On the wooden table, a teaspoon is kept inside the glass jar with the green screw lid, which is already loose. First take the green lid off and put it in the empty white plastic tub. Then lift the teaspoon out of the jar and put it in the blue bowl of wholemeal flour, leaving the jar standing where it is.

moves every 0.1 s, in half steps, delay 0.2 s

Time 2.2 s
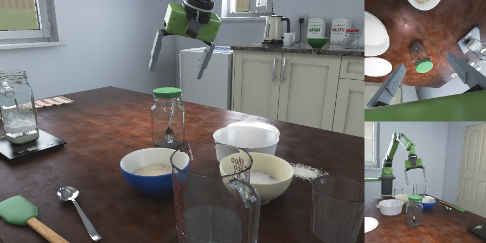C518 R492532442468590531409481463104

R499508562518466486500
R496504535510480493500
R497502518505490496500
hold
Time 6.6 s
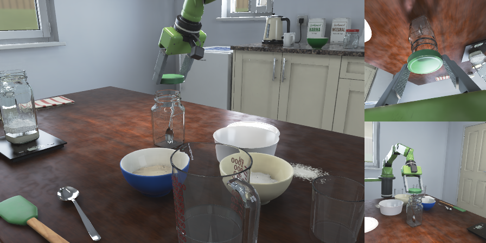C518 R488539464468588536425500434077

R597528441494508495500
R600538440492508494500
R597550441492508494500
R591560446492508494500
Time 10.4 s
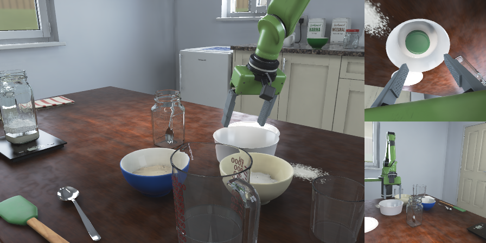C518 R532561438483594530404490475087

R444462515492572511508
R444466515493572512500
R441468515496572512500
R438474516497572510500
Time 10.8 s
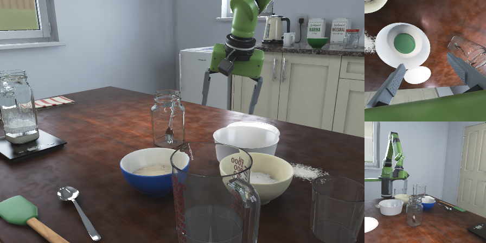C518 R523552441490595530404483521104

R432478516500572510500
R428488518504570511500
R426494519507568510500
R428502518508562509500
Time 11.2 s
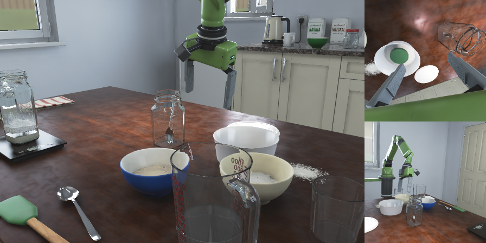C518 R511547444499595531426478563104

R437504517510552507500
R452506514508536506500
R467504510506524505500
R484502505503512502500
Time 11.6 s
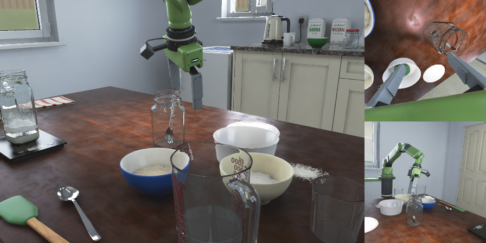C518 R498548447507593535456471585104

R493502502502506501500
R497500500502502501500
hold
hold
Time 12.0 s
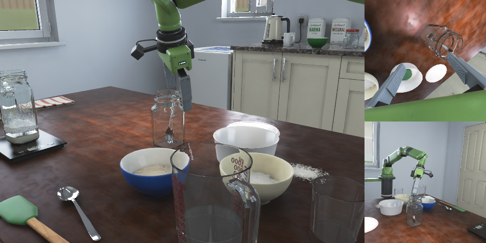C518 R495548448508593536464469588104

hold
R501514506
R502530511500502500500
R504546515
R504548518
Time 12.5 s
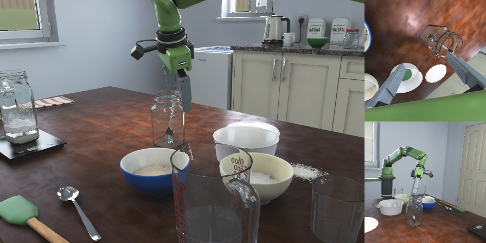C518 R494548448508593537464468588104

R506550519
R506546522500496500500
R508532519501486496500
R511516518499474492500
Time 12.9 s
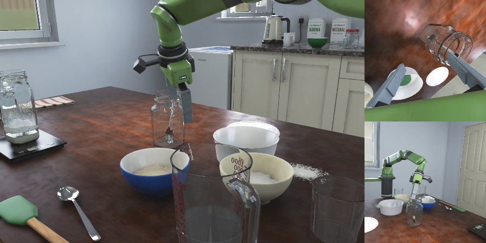C518 R495557451509593537465468588104

R514506521500464487500
R515502524500458487500
R512500524500454490500
R510500523496452495500
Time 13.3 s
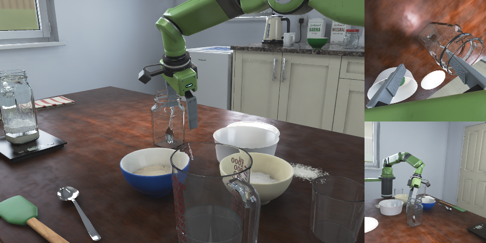C518 R497562455508592538451471582104

R509498524495452496500
R507498523495452496500
R503498522496452495500
R502498524498452496500
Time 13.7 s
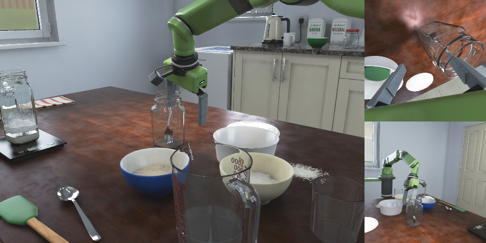C518 R499562459501593538427475564104

R499498524500452497500
R499498524501450498500
R496498522502450497500
R496500519502456497500
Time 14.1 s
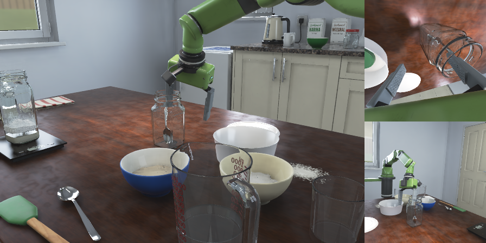C518 R500562464492593535410478538104

R494500511502472501500
R496500502498494506500
R497500490494518511500
R496502482490536513500
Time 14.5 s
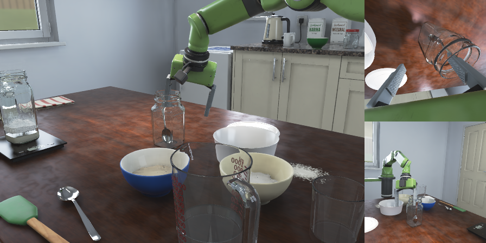C518 R499561467482593532403478511104

R493502477489544514500
R491502478491546516500
R487502480491546516500
R486504482491544516500
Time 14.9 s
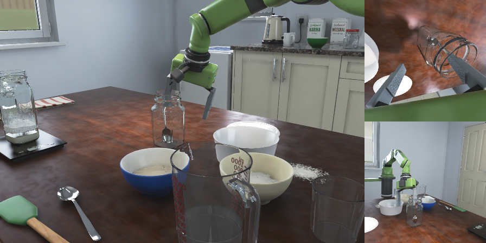C518 R498562464482593531410471533104

R485502484492538514500
R487500488493532512500
R489500492496524509500
R494500495495516506500
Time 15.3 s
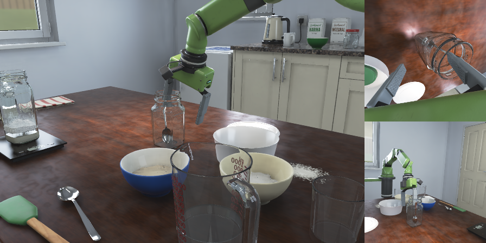C518 R496562461481593531424466556104

R497500498498508503500
hold
hold
hold
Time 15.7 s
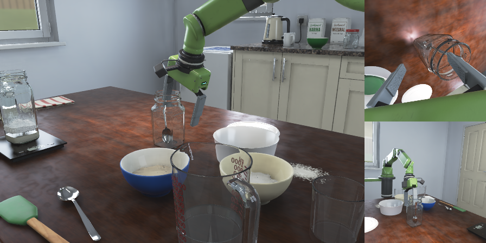C518 R494562460480593530433465566104

hold
hold
R504488495
R506472489
R512448481
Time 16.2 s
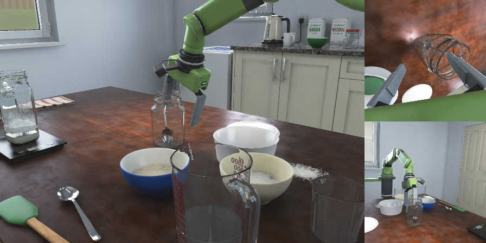C518 R494562460481593530433465566104

R514436475501494498480
R510436480506478495500
R502450491512458491460
R494468501515446486460
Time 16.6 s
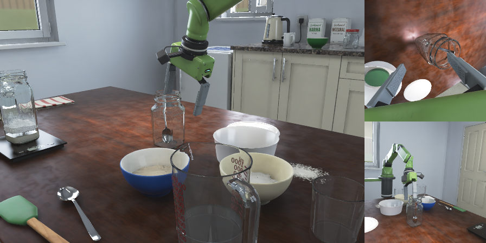C518 R496552456480593531432464564104

R490478507518440486460
R487484510519438484463
R486486512520436483460
R487490510522438484465
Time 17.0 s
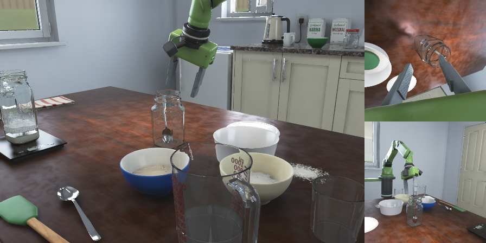C518 R495545457476591533410466527048

R487490510522438484500
R487492510523438483500
R486496512523440483500
R487502510525440484500
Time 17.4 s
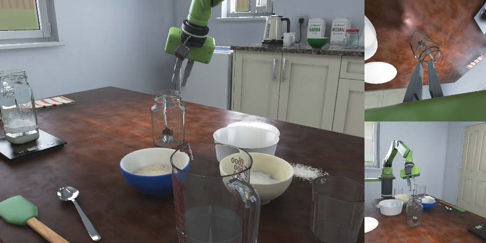C518 R493544458472589535404474489013

R487504510525442484500
R490504510523448483500
R491504508519458484500
R494502505514470491500
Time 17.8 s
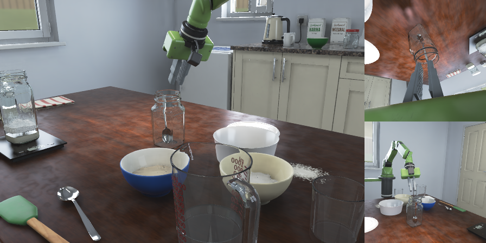C518 R490544460467587537414489450013

R495502504509480494500
hold
R499500502501496498500
hold
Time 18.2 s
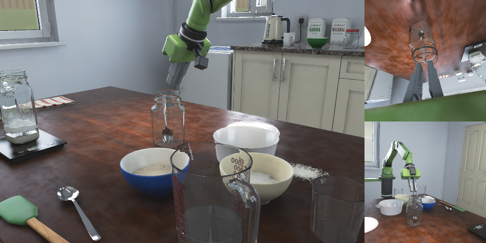C518 R489544461465585539425500434013

hold
hold
R498508503502508501500
R494518508502518501500
R489528514503528502500
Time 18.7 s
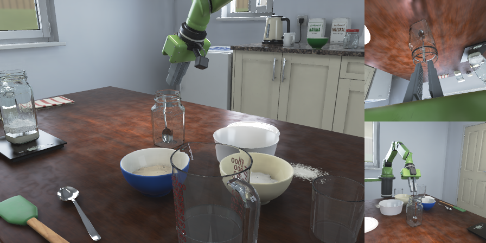C518 R489545462466585539424500434013

R486534519503532502500
R483542522503524502500
R485546526
R485546526
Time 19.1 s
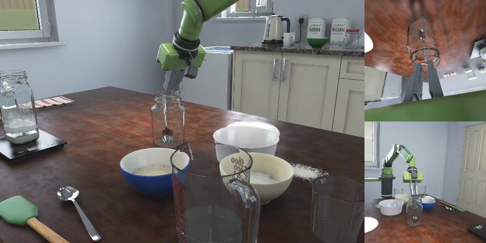C518 R487550464472584546415500448013

R487544523
R488540519
R492534517
R493528512
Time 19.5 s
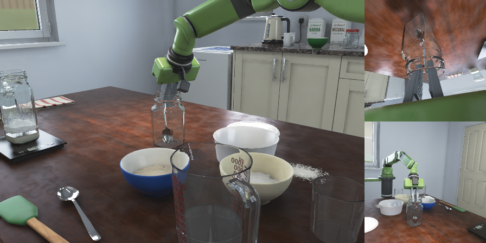C518 R484558469473584547413500450013

R496522509
hold
R499508502
hold
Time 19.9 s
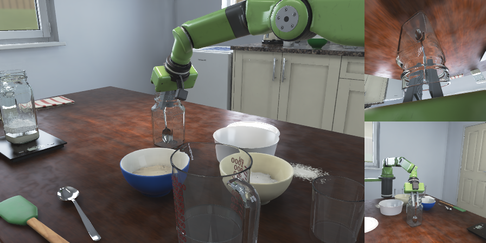C518 R483563471473584547414500450013

hold
hold
R500500500500500500487
hold
hold
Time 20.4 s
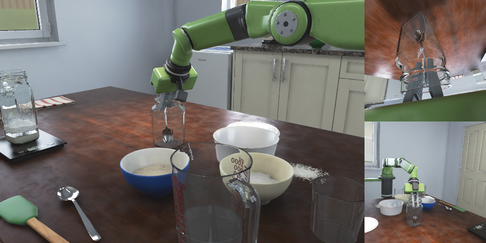C518 R483564471473584547414500450013

hold
hold
hold
hold
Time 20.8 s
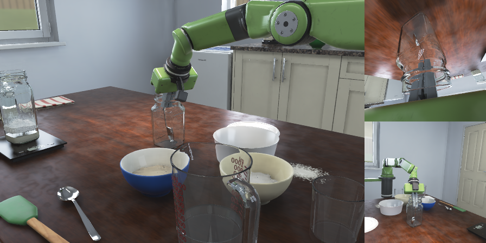C518 R483564471473584547414500450001

hold
R502490497
R506478492
R504460491
R503448492
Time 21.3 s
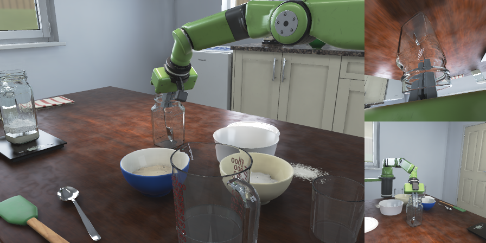C518 R483564471473584547414500450001

R499432492499498502500
R496418489498498503500
R494408488498498503500
R494402488498498503500
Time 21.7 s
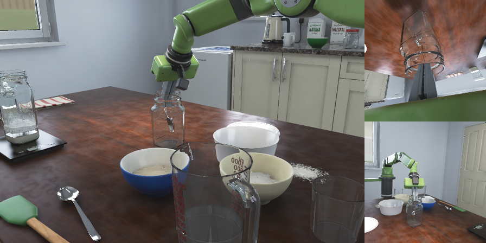C518 R483555469472584547414500449001

R497392490502496504500
R501386488502498507500
R504392478496508512500
R508412463486518519500
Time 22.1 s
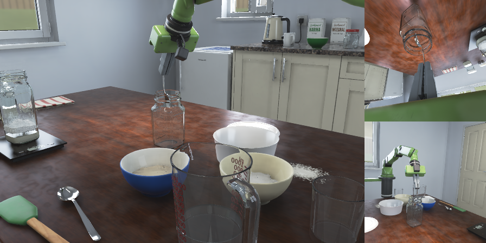C518 R482533467469583546415497448001

R508454443469528524500
R509492429455536526500
R508524420445542523500
R506532419444546521500
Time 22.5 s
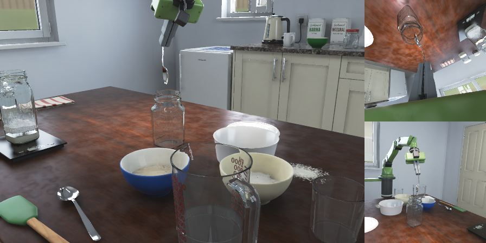C518 R484519461464583542411484457001

R506538416442546517500
R506542412442546514500
R509554409441544508500
R510568404441544505500
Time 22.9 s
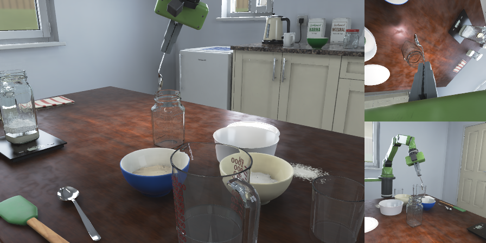C518 R485524446462590522408462494001

R508588403444540501500
R507598408451534498500
R507596418459528494500
R506584432468520493500
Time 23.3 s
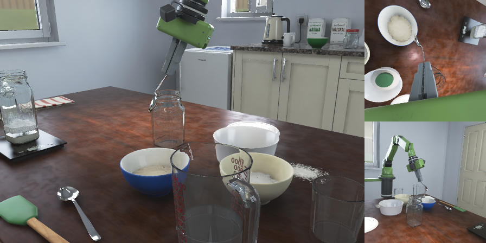C518 R487536428461592498413464535001

R503562450476514495500
R503542467485508496500
R502520484
R500510493498502499500
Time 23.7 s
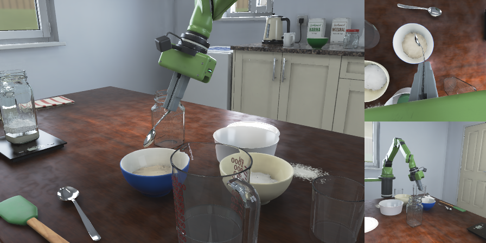C518 R488553415463591483419478554001

hold
hold
hold
R503514500497502500500
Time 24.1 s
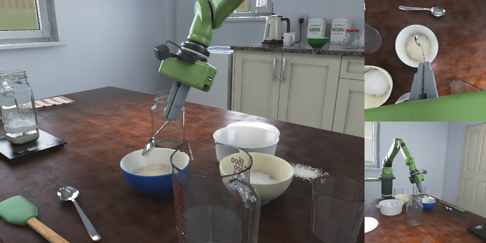C518 R488556412464591481420480557001

R506530502
R508550503497504500500
R506558502
R504556501500504500500
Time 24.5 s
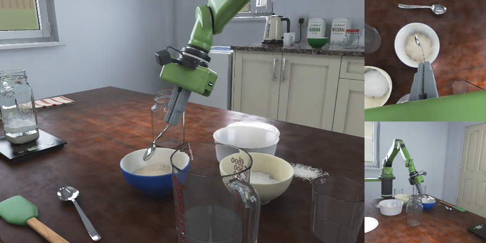C518 R489559412463591480421481558001

R501544498500502500500
R498532499
R498526496
R497518498
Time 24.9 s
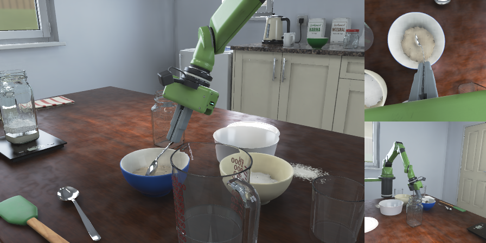C518 R490569412463591481422481559001

R498508499
hold
hold
hold
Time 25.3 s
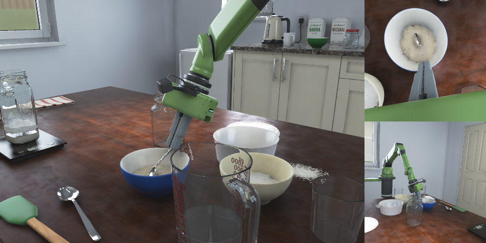C518 R489572412463591480422481559001

hold
R500500500500500500518
hold
hold
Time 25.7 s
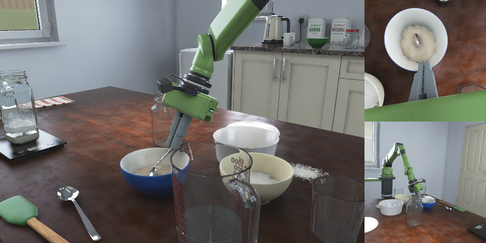C518 R489572412463591481422481559001

hold
hold
R503494500
R507480500500500500509
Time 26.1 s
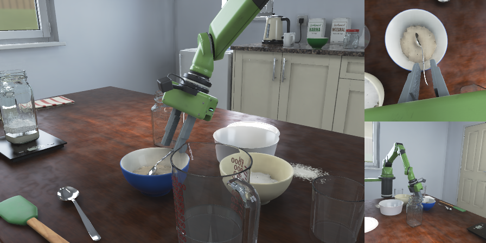C518 R489571412463591481422481559024

R510460503
R511442506506504499526
R511424506514506498500
R509408504525506497523
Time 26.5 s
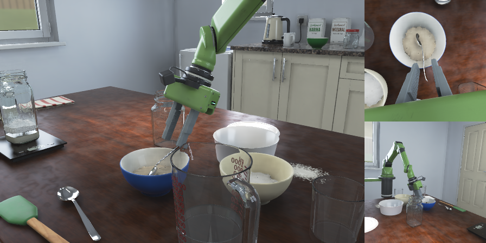C518 R490567413463591481422480559035

R506402502531506496500
R503406502531506496513
R503426502525506497500
R503448502518504496500
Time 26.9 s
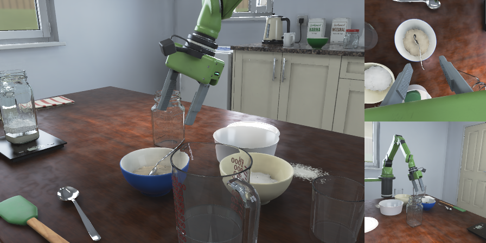C518 R492550413464593497424472559067

R503472500510502497500
R500486500
R500496500
R500500500500500500500
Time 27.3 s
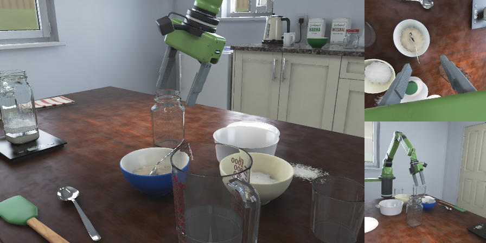C518 R492540414465593508425467558070

R500500500
hold
hold
hold
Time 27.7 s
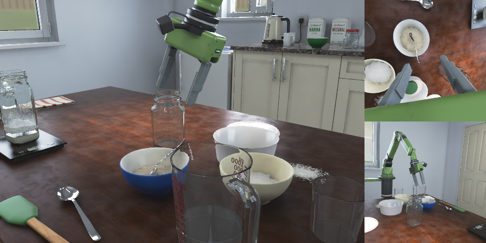C518 R492540414465593509425467557070

hold
hold
hold
hold
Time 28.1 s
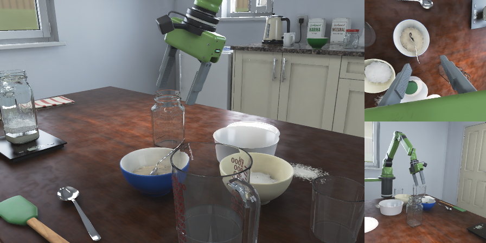C518 R492540414465593509425467557070

hold
hold
hold
hold
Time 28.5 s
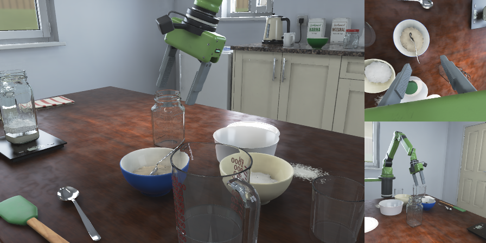C518 R492540414465593509425467557070

hold
hold
hold
hold
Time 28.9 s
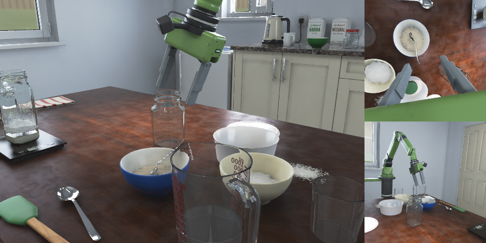C518 R492540414465593509425467557070

hold
hold
hold
hold
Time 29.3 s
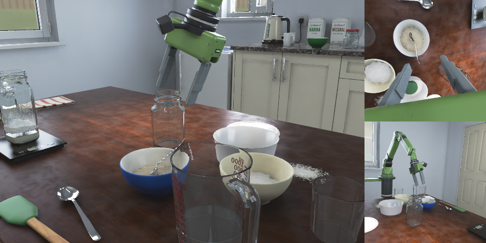C518 R492540414465593509425467557070

hold
hold
hold
hold
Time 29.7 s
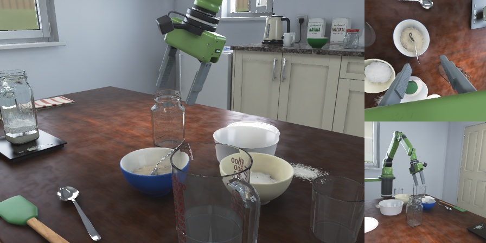C518 R492540414465593509425467557070

hold
hold
hold
hold
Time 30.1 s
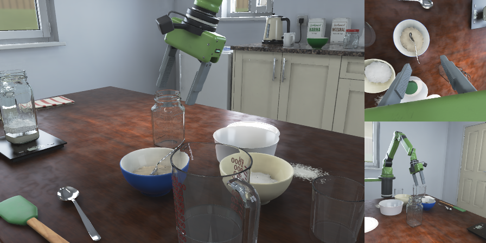C518 R492540414465593509425467557070

hold
hold
hold
hold
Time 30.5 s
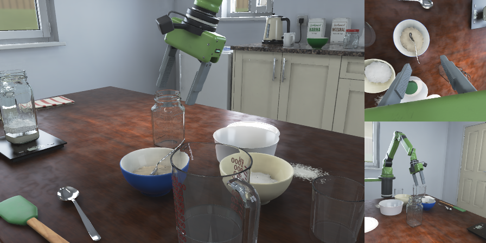C518 R492540414465593509425467557070

hold
hold
hold
hold
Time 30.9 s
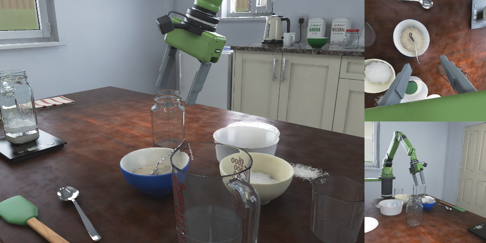C518 R492540414465593509425467557070

hold
hold
hold
hold
